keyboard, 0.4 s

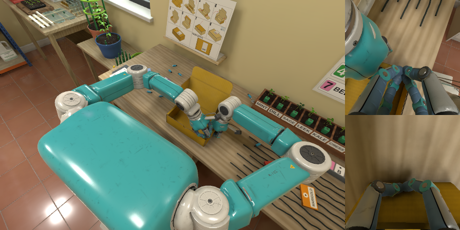R 226 710 444, -7 100 6, -99 -6 -12, 10, tips 0 -6 119, 8 0 119, 0 18 118, -18 0 118. L 174 648 393, 51 84 -20, 31 -40 -86, 2, tips 0 8 123, 6 0 124, 0 -7 124, -5 0 123. Base. Camera 733, 2 79 61, 100 -3 0

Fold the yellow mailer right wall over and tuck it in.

R> x10 middle 0 0 -1 ring 0 0 -1 L> a1 f10 x2 middle 0 -1 0 ring -1 0 0
